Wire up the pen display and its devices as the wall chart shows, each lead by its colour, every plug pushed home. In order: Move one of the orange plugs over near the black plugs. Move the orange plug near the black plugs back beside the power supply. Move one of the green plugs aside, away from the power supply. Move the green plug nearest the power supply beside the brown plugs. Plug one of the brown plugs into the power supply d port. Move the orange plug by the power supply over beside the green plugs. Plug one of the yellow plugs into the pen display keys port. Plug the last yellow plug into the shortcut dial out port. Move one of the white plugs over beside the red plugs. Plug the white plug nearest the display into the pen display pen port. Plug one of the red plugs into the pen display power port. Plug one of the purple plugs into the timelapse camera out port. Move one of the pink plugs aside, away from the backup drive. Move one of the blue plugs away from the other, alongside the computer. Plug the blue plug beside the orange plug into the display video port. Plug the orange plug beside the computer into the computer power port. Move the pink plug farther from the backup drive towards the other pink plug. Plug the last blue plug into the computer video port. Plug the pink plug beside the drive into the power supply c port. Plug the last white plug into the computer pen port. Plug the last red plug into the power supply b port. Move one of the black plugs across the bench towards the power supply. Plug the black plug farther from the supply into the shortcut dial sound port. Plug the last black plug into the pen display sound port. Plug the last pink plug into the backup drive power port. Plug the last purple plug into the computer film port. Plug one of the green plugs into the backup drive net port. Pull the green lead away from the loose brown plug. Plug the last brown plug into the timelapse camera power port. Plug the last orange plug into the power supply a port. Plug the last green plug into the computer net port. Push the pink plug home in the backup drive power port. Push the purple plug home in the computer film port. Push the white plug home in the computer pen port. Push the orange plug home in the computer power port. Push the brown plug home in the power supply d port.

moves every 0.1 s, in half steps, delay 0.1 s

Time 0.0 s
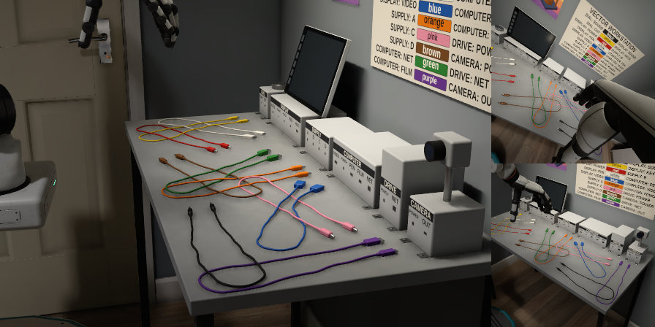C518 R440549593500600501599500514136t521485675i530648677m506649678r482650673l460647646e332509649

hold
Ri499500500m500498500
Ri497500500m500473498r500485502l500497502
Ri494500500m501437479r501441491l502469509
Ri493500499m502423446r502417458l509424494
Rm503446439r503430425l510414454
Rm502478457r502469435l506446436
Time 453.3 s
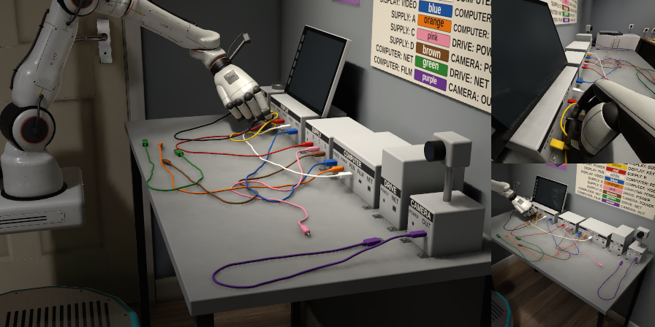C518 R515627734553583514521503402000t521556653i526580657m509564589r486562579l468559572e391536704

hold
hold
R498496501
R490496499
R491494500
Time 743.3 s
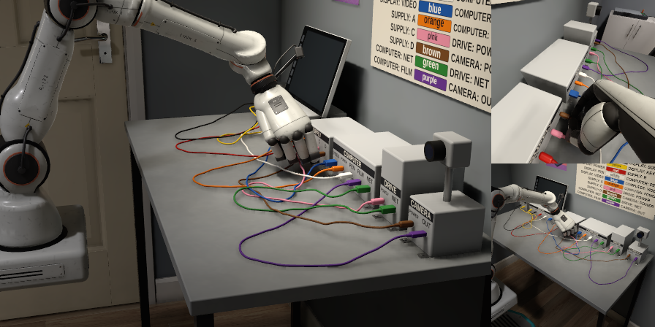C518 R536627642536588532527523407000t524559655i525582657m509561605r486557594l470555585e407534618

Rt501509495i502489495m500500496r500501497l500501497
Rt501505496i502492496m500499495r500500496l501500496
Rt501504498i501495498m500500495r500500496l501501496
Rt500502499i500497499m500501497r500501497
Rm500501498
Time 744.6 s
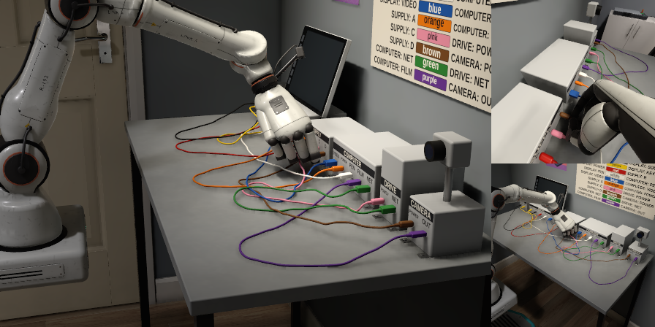C518 R536627642536588532527523406000t524559654i526580657m509562599r486558588l469557579e408534618

R506496503502498499500
Rm500500501r500500501l501500501
hold
hold
R509492504m500500501
R512490505
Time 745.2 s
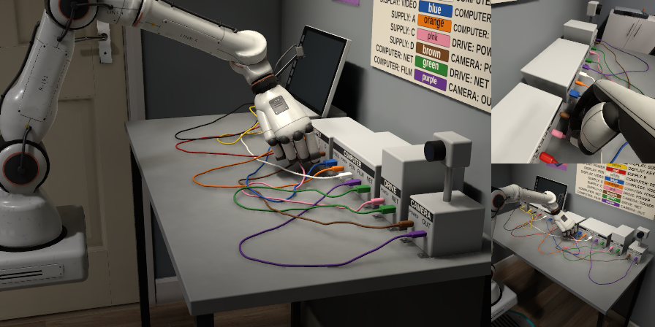C518 R536627642536588533527524407000t524559654i526580656m509562599r486558589l470557580e408534618

hold
hold
R505496502t501502499i501497499m500500501r500499501l500500501
R499498498t500497499i500499499m500500503r500499502l500499502
R496494497t500492500i499502500r500499504l500499503
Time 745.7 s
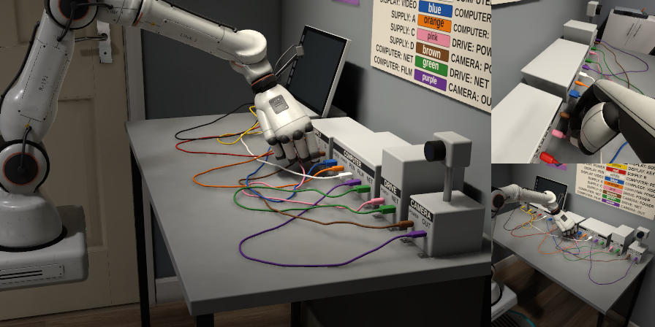C518 R536627642536587533527524407000t524558654i526580657m509562601r486558590l469556581e407534618

R496490497t500491500i499504500m500500503r500500503
R496492497m500500503r500500503l501500502
hold
hold
Rl500500501
R495492498498500501500
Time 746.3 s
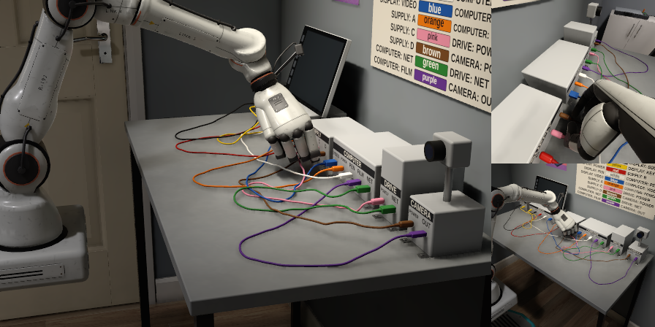C518 R535626642536588533528524407002t524549654i525584657m509561605r486557594l470556584e407533618

R475466495492504498500
R455440492485508497500
R435442494476512497500
R429460504470514496500
R444476539475512495500
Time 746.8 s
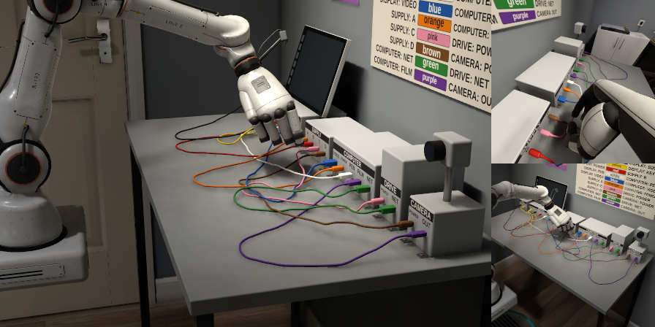C518 R523615640540590515521507402003t524549654i525584657m509561605r486557594l469556585e397530617

R466484575483508498500
R480496597
R487500602
R488502604
R488502604
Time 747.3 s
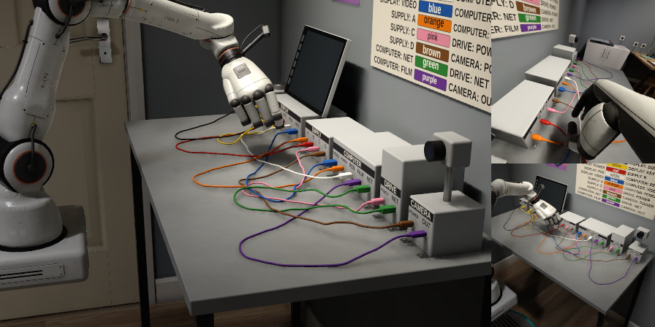C518 R517613664542591506517499401003t524549654i525584657m509561605r486557594l469556585e402534628

R495506605
R504510605
R516516601
R520518592
R514512556
